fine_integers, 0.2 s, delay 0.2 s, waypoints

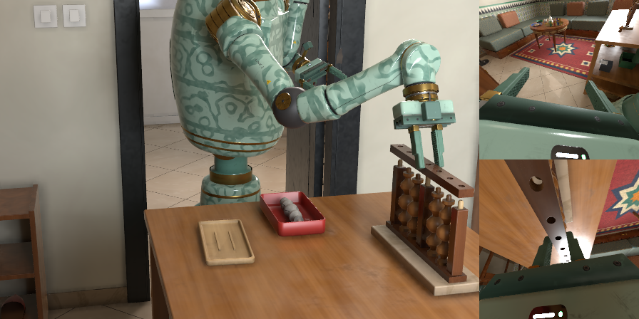R 545 -571 213, 18 -40 -90, 90 43 -1, 30. L 239 429 168, 79 -53 -31, -61 -73 -30, 110. Base. Camera 502 -2012 633, -22 93 -29, 97 23 0
54507,-57136,21260,14660,23171,-3501,2957,23859,42902,16814,21758,-10662,17443,11000,0,0,0

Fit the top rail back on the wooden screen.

54547,-57142,20221,14585,23080,-3557,0,23810,42931,16827,21749,-10672,17455,11000,3,-3,-1
